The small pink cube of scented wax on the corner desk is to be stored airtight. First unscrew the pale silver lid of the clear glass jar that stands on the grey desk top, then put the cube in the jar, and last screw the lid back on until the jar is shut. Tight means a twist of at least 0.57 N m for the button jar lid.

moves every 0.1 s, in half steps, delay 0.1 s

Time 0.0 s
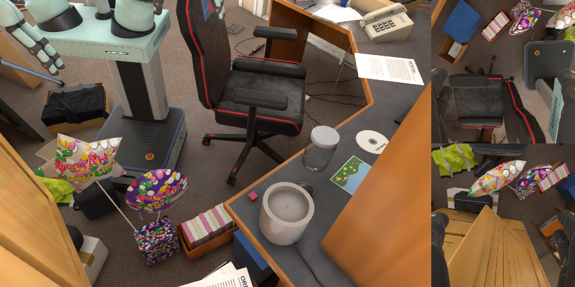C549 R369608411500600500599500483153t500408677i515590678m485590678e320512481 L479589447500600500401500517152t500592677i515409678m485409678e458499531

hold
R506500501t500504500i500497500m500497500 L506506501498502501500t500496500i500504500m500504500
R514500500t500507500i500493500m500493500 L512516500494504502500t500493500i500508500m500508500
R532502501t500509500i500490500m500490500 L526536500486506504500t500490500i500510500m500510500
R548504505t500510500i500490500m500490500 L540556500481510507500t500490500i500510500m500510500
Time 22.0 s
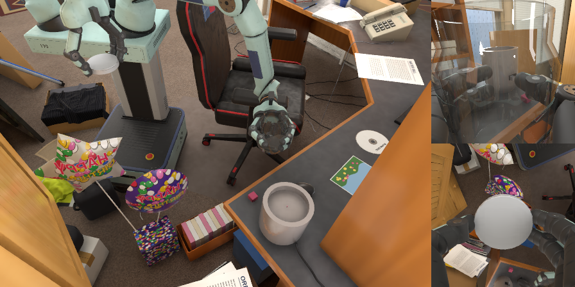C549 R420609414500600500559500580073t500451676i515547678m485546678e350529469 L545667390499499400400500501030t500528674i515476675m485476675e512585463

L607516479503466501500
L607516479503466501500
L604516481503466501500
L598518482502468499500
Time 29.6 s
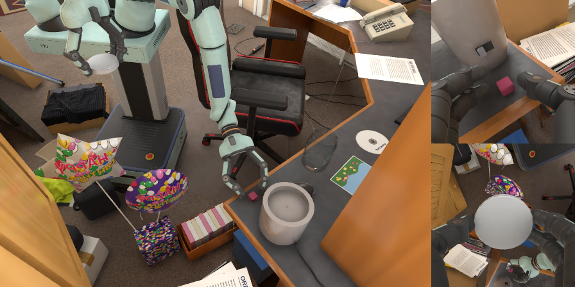C549 R420609414500600500559500580073t500451676i515547678m485546678e350529469 L524689363530537412406526478040t500532676i515469678m485470678e486576438

L505510490
L503506493
hold
hold
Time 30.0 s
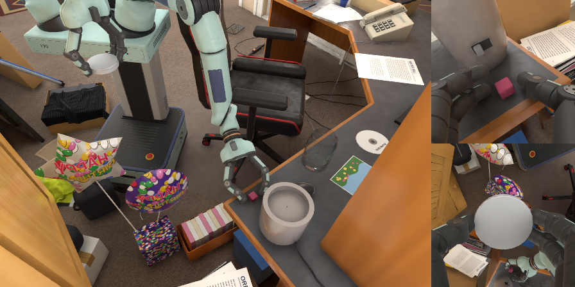C549 R420609414500600500559500580073t500451676i515547678m485546678e350529469 L525691361531537412406526478040t500532676i515469678m485470678e486579438

Lt500499500i500503500m500502500
Rm500472494 Lt500495500i500506500m500506500
Lt500492500i500509500m500509500
Lt500490500i500510500m500510500
Lt500490501i500506500m500505500
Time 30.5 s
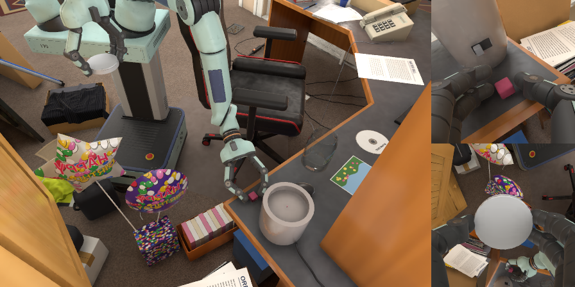C549 R420609414500600500559500580073t500451676i515547678m485546678e350529469 L525691361531537412406526478027t500525676i515476679m485476678e486580438

Lt500496501i500506500m500506500
Lt500500499i500502499m500503499
Lt500497497i500503498m500507497
Lt500493496i500505497m500508496
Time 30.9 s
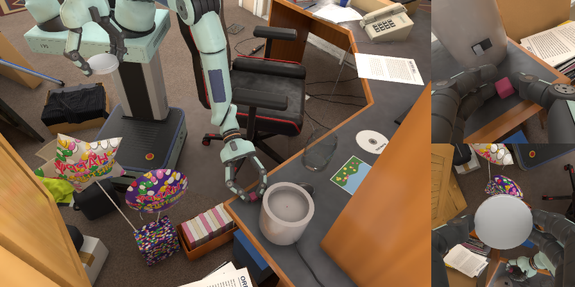C549 R420609414500600500559500580073t500451676i515547678m485546678e350529469 L525691361531537412406526478018t500522677i515483678m485479679e486579438

Lm500507497
Lt500493498m500508498
hold
Li500501500m500509497
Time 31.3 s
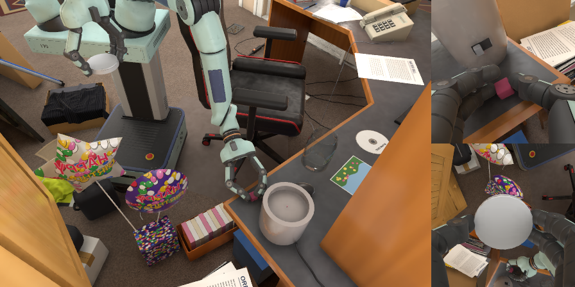C549 R420609414500600500559500580073t500451676i515547678m485546678e350529469 L525691361531537412406526478014t500519675i515487676m485479678e486579438

Lt500495499m500511497
hold
hold
L500496500
